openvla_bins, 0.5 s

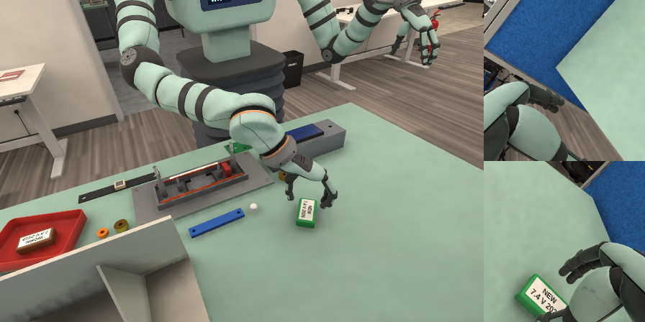R 130 74 544, 9 79 60, 96 10 -28, 51, tips 13 8 105, 18 71 105, 3 71 105. L 420 -265 687, 9 79 60, -40 -53 75, 81, tips 13 10 103, 18 -89 104, 3 -90 105. Base. Camera 1293, -9 -79 -60

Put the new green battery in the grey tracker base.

129 144 139 128 128 128 162 128 128 128 128 128 128 128 128 128 128 128 128 128 128 128 255 128 128 128 128 128 128 128 128 128 128 128 128
